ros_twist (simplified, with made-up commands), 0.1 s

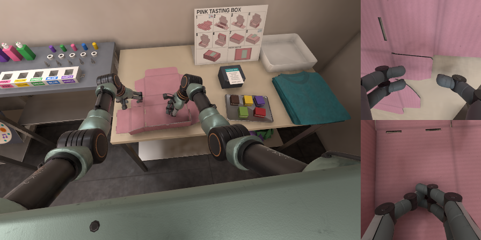R 578 -11 19, 2 44 -90, 100 1 2, 0, tips 0 -2 142, 12 0 145, -12 -3 141. L 671 180 22, 27 -17 -95, 4 99 -17, 45, tips 0 32 129, 12 -30 131, -12 -30 131. Base. Camera 117 -7 747, 49 -6 -87, -13 -99 0

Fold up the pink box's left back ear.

right_twist: {linear: {x: -0.002, y: -0.005, z: -0.027}, angular: {x: 0.00, y: 0.00, z: 0.00}}
right_gripper: {position: 0.000}
right_thumb: {thumb_x: 0.000, thumb_y: 0.000, thumb_z: 0.000}
right_index: {index_x: 0.000, index_y: 0.000, index_z: 0.000}
right_middle: {middle_x: 0.000, middle_y: 0.000, middle_z: 0.000}
left_twist: {linear: {x: 0.001, y: -0.021, z: -0.041}, angular: {x: 0.00, y: 0.00, z: 0.00}}
left_gripper: {position: 0.045}
left_thumb: {thumb_x: 0.000, thumb_y: 0.000, thumb_z: 0.000}
left_index: {index_x: 0.000, index_y: 0.000, index_z: 0.000}
left_middle: {middle_x: 0.000, middle_y: 0.000, middle_z: 0.000}
cmd_vel: {linear: {x: 0.000, y: 0.000}, angular: {z: 0.00}}
